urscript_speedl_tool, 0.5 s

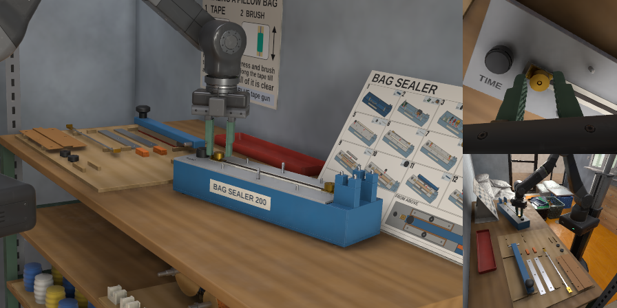R -10 362 1518, 0 100 0, 98 0 -19, 28. Base. Camera 461, 1 24 97, 100 -4 0

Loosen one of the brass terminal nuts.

speedl(in_tool([0.000, 0.000, -0.001, 0.01, 0.00, 0.65]), a=5)
rq_move(254)
set_base([0.000, 0.000, 0.000])
